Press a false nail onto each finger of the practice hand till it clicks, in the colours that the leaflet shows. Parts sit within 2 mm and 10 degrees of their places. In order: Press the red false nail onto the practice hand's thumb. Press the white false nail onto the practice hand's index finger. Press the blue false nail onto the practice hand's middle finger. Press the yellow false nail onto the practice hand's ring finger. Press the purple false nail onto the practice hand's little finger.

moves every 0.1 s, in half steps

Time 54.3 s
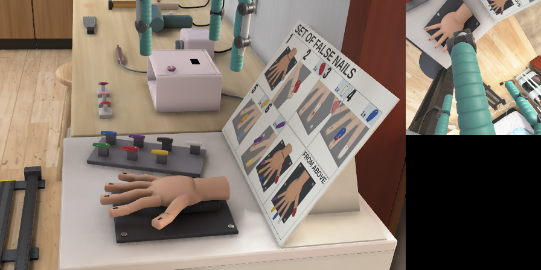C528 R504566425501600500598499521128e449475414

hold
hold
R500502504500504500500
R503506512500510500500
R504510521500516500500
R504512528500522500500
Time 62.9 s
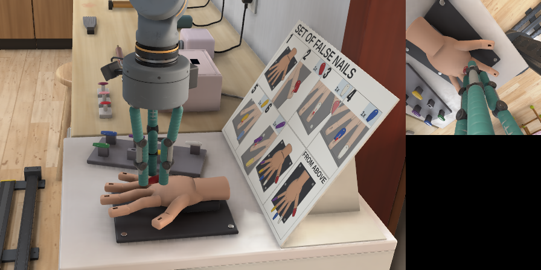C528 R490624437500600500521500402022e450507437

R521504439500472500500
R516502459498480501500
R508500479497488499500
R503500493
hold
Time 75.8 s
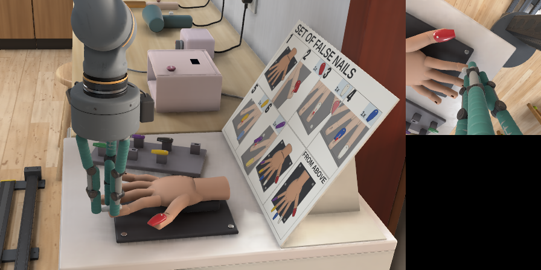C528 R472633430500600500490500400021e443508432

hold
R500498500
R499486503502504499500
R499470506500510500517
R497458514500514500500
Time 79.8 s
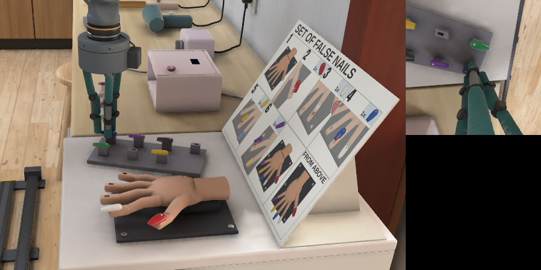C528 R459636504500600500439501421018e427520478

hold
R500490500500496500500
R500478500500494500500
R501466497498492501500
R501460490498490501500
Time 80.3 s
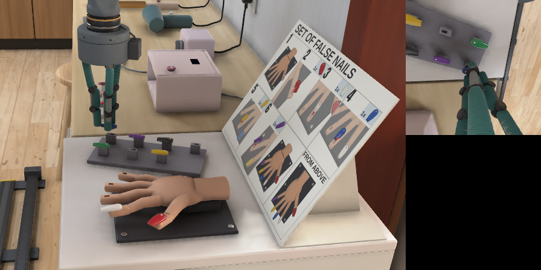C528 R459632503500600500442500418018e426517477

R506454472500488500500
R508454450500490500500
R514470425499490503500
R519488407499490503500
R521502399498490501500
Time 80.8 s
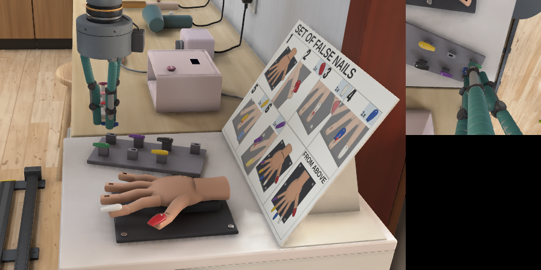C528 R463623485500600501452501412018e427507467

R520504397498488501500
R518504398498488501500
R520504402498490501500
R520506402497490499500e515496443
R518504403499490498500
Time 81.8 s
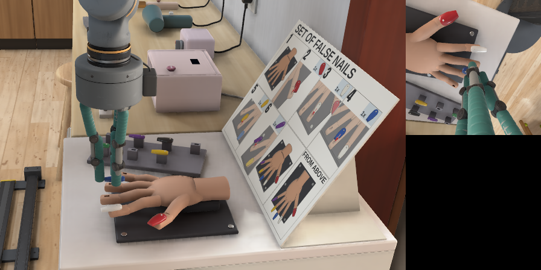C528 R472625440500600501469501405018e438503439

R500500493
R500500500497500499500
hold
hold
R487510499
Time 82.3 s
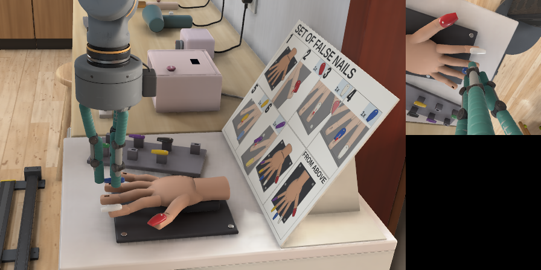C528 R471625440500600500469500405018e438503439

R477520498
R476522499502500499500
R483520499
R490516499
R497512499
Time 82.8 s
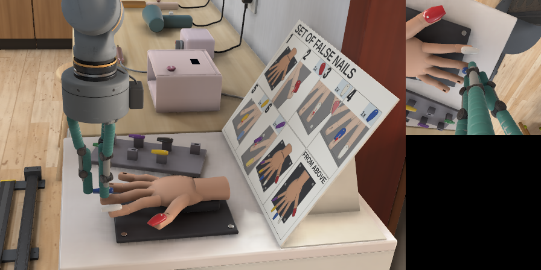C528 R467630439500600500469500405018e437506438

R500510500
R500508500
R500506500
R500504500
hold
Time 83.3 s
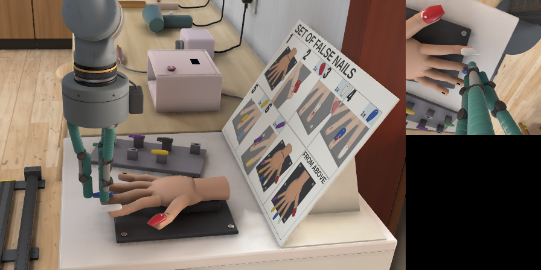C528 R467632439500600500469500405018e438507438

hold
R500506500
R500510500
R500514500
R500518500
R501518502
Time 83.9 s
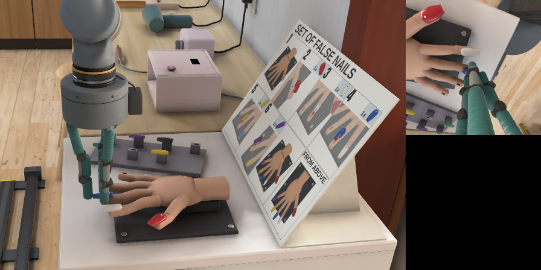C528 R467633439501600500469501405018e438508438

R501516502
R501510502
R500504500
R500500500
R500498500
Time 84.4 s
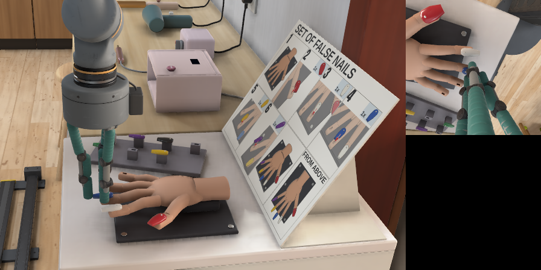C528 R467633439500600500469500405018e438507438

hold
hold
R500496500
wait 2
R500498500
R500500500500500500510
hold
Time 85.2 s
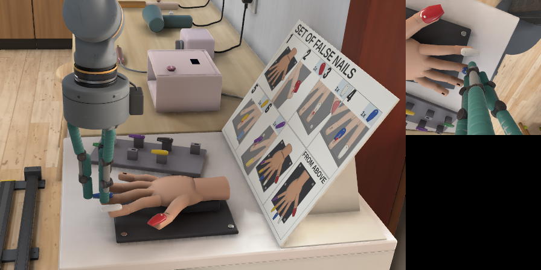C528 R467633439500600500469500405020e438507438

hold
hold
R500498500
R501486502500504500500
R502470506500508500515
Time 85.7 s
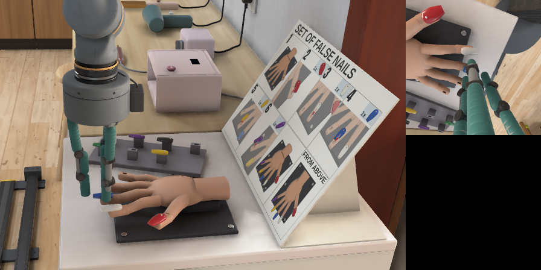C528 R467632439500600500468500405028e438506438

R507460515500512500500
R514458529500514500500
R529468557500514500500
R541482583500514500500
R547494596498514501500
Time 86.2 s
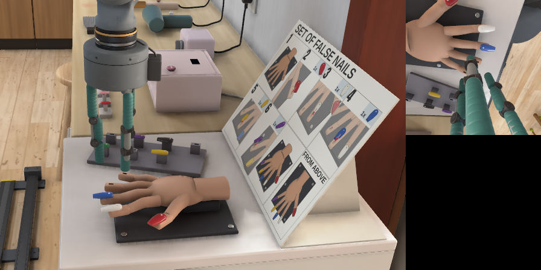C528 R473622451501600500456500410043e436503446

R546500599500514500500
R548504597502514499500
R548506597502514499500
R544516588502514499500
R536526574502514499500
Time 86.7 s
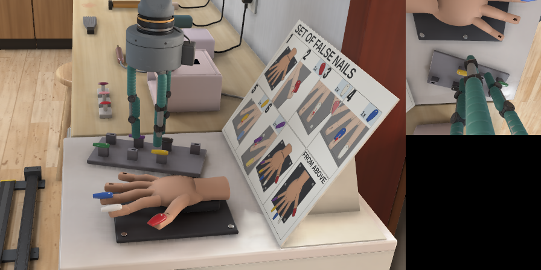C528 R486625480499600499443499418043e443512462

R526530552503512498500
R518528536503508498500
R511518517
hold
hold
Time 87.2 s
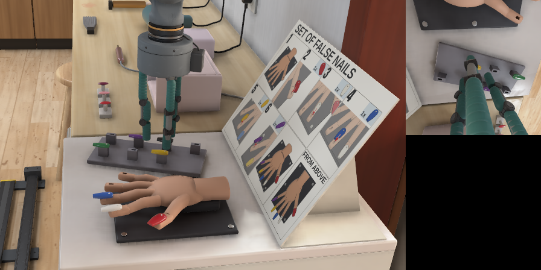C528 R489629486500600500439500420043e447519466

hold
R494512502500500500486
R488522503500502500500
R488524503
R493520500
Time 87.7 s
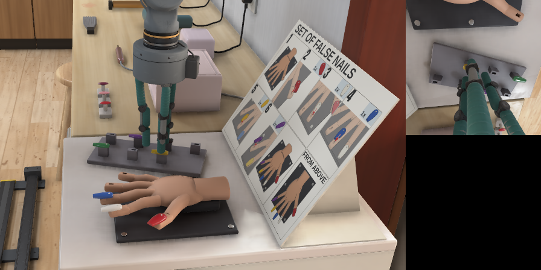C528 R487633487500600500439500421029e447521467

R496516498
R500512500
R500508500
R500504500
hold
R500500500500500500479
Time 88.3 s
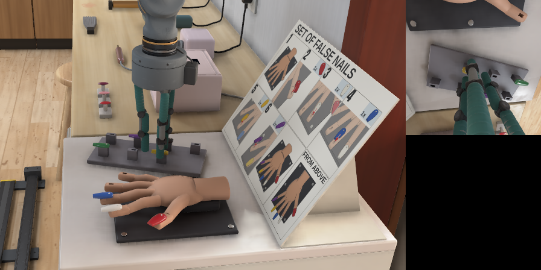C528 R487636486500600500439500421029e447523467

hold
hold
hold
hold
hold
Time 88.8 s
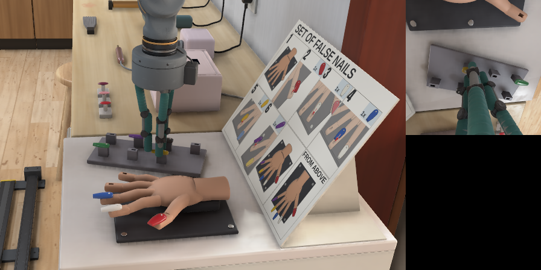C528 R487636486500600500439500421017e447523467

hold
hold
R500492500500498500500
R500480500500496500500
R499468498500494500500
R497460492500494500500
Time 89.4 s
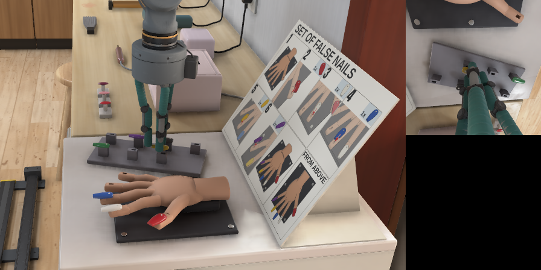C528 R487632486500600500441501419017e446520467

R489454476500492500500
R482452457498492501500
R472468435498494501500
R466490417499494503500e477474453
R463504409499492503500e478480447
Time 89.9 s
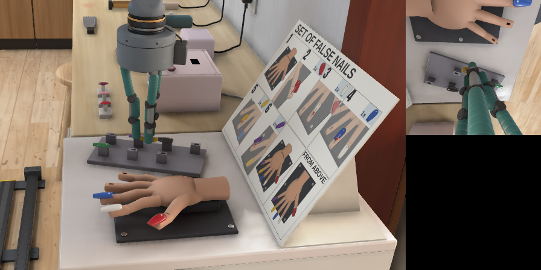C528 R482623475501600501446501416017e440509458

R462506411498492501500e485478450
R464506418498492501500
R471504428498494501500
R476504444498494501500
R483504459
